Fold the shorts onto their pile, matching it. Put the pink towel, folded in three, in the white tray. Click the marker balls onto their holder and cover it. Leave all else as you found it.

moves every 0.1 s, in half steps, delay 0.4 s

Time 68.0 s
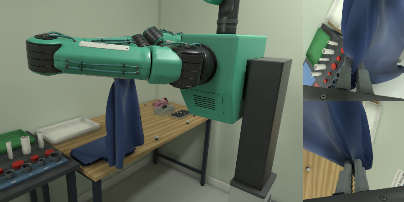C516 R475539542449575543424438519005e544505603 L462547515452573549576562482008e429511417

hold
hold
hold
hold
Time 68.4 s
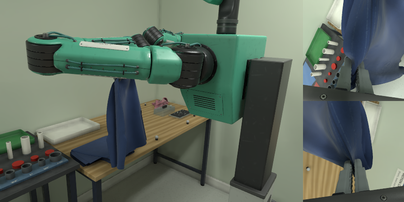C516 R475539542449575543424438519005e544505603 L462547515452573549576562482008e429511417

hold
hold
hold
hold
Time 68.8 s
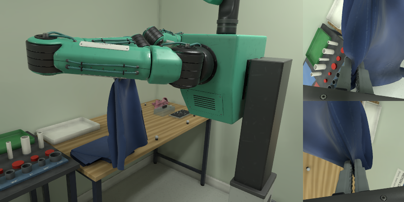C516 R475539542449575543424438519005e544505603 L462547515452573549576562482008e429511417

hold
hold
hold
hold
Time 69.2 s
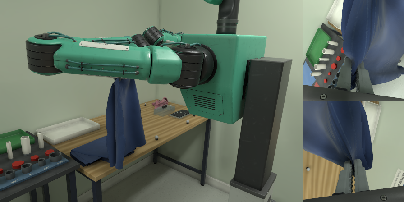C516 R475539542449575543424438519005e544505603 L462547515452573549576562482008e429511417

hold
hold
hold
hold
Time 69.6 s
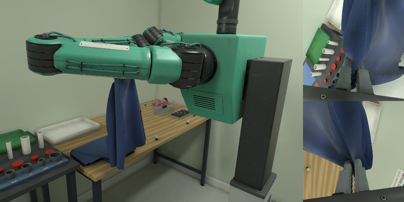C516 R475539542449575543424438519005e544505603 L462547515452573549576562482008e429511417

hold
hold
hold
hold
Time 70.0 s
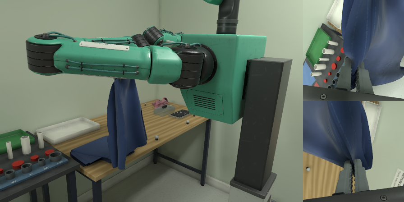C516 R475539542449575543424438519005e544505603 L462547515452573549576562482008e429511417

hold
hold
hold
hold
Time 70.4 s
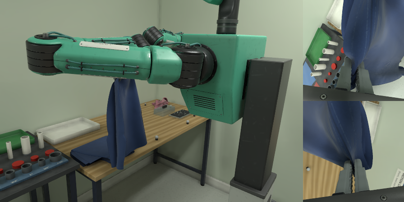C516 R475539542449575543424438519005e544505603 L462547515452573549576562482008e429511417

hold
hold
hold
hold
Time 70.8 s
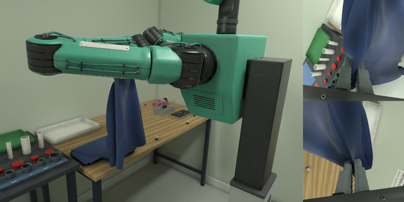C516 R475539542449575543424438519005e544505603 L462547515452573549576562482008e429511417

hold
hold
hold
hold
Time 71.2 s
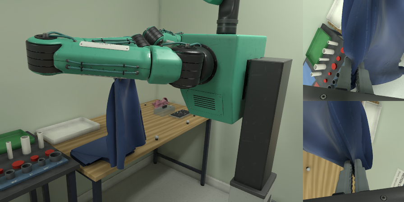C516 R475539542449575543424438519005e544505603 L462547515452573549576562482008e429511417

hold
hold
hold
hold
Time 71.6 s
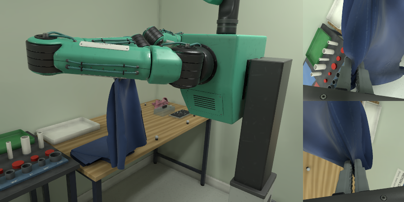C516 R475539542449575543424438519005e544505603 L462547515452573549576562482008e429511417

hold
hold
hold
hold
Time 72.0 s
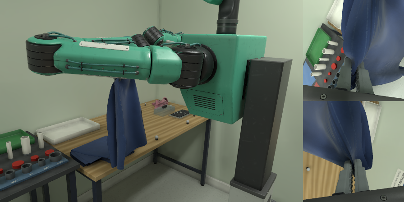C516 R475539542449575543424438519005e544505603 L462547515452573549576562482008e429511417

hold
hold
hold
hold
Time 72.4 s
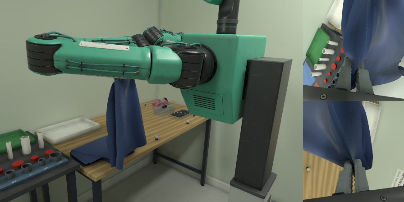C516 R475539542449575543424438519005e544505603 L462547515452573549576562482008e429511417

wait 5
R505506497500504500500e497494496 L500506500500504500500
R507516494500510498500e493490493 L494516501500510498500
R507528493500514498500e487484484 L490528502500516498500
R506538491499518496500e484478481 L486538503497518496500
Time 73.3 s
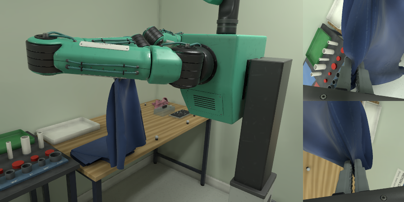C516 R475539542449575543424438519005e544505603 L462547515452573549576562482008e429511417

R509548492499520496500e483470479 L490548502497520496500
R509554494498518498500e485466477 L496556503498518498500
R510562498498512498500e490468482 L500564502500512500500
R510572498498506498500e489492488 L504572501500506500500
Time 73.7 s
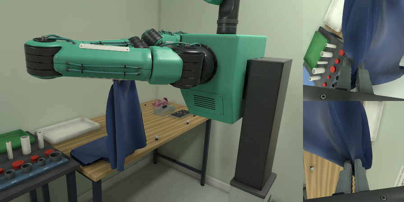C516 R475542542452575546425438524005e542503601 L460550515456573552575562477008e429514412

R508580500e487526495 L504578499500504500500
R508586498498502500500e483550495 L502584500
R507588496e483554495 L502588500498502500500
R505588497500502502500e482554491 L504588499
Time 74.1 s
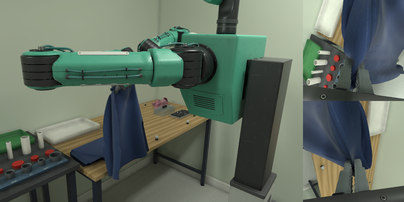C516 R476555540460576550427440533005e539496596 L458563516464575555573560467008e430520406

R506584499500504502500 L504584499500504500500
R506580499 L504578499500504500500
R506570499498502500500 L504566499
R504560501498502500500 L502556502498502502500
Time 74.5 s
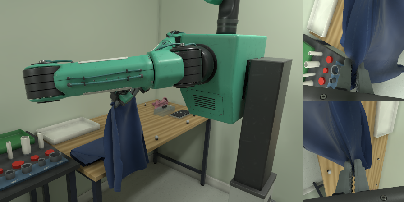C516 R477573540461577550428440535005e535504595 L458581516465575556572560465008e431530405

R498548511500502502500 L496546509499502504500
R490540522501500504500e507536507 L488536521499500504500
R477534539499500506500 L475530538501500506500e493508538
R464532556499500506500 L462526555501500506500e493508548
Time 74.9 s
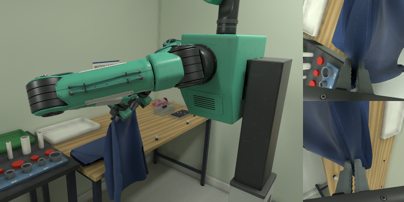C516 R477591540461577551429440537005e532516593 L458598516466576556572559463008e433539405

R455528568500498508500 L452522567499498506500e493510555
R452526573 L449522570499498506500e494512560
R450526573499500506500 L449518572501500506500e496510560
R451524569500500508500 L450518567501500506500e497508558
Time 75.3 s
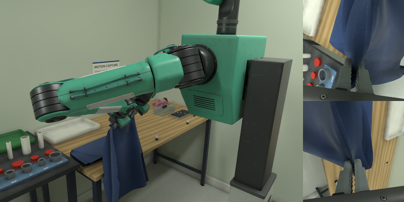C516 R474600544460576551431438537005e534523594 L455608520464575556569562463008e432543410

R454522564502498508500 L452516563500500508500
R457522562500498508500 L455516558500498508500
R459522559500500510500 L457514558500498508500
R459522559500500510500 L457516558500500508500
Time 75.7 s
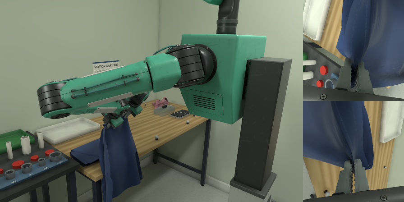C516 R463607559457575550433436537005e538525599 L444613535461573556567564463008e431545422

R457522560500498508500e504518501 L457514558500500510500
R457522560498498509500e500516498 L456514556500500510500
R457520560500500510500 L455512558500500508500e509502564
R457518558500500510500 L454510556500498508500
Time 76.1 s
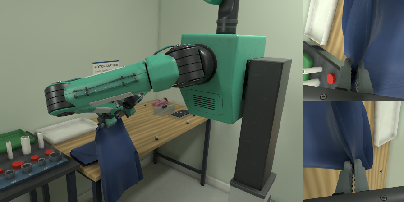C516 R453612573452572550436432537005e541529601 L433618548456571555564567463008e431547433

R462516553500500508500 L459508551500498508500
R468514545499500506500 L466508542499500506500
R474508534499500506500 L474504532499500506500
R482504522 L482500520
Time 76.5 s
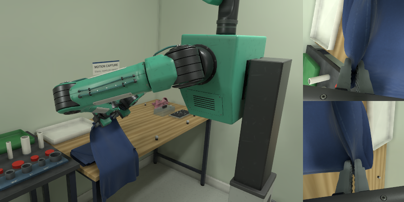C516 R443618585448569549440429536005e541532601 L423622561452569555560571463008e433549445

R494500509 L494500509
R500496502500500502500
R502496500
hold
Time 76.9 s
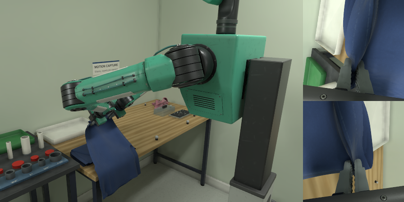C516 R435621595444567549443426537005e541536600 L415624571449567554557573463008e435550455

L502496500500500502500
hold
hold
hold
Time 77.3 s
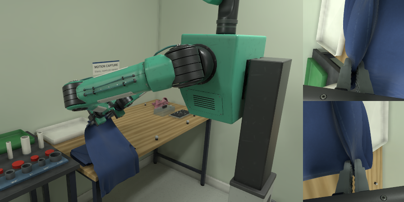C516 R434621597443567548444426537005e541537599 L414624572449567554557574463008e436551456

hold
hold
hold
hold
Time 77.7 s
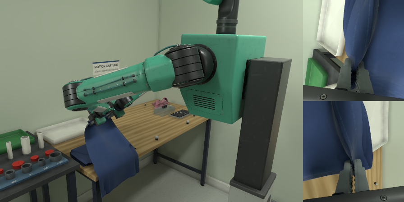C516 R433622597444567548444426537005e541537599 L414624572448567554556574463008e436551456

hold
hold
hold
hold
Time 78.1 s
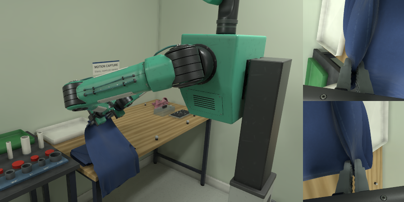C516 R433621597444567548444426537005e541537599 L414624572448567554556574463008e436551456

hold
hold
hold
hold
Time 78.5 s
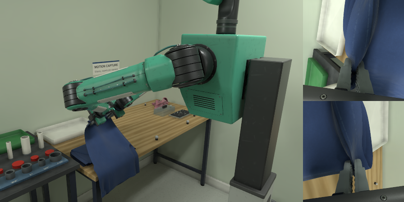C516 R433621597444567548444426537005e541537599 L414624572448567554556574463008e436551456

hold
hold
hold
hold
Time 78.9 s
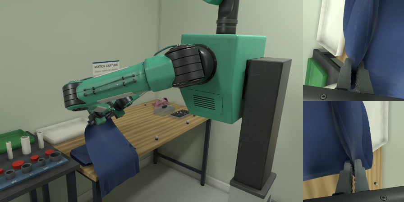C516 R433621597444567548444426537005e541537599 L414624572448567554556574463008e436551456

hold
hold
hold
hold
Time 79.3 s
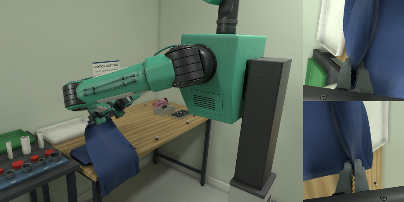C516 R433621597444567548444426537005e541537599 L414624572448567554556574463008e436551456

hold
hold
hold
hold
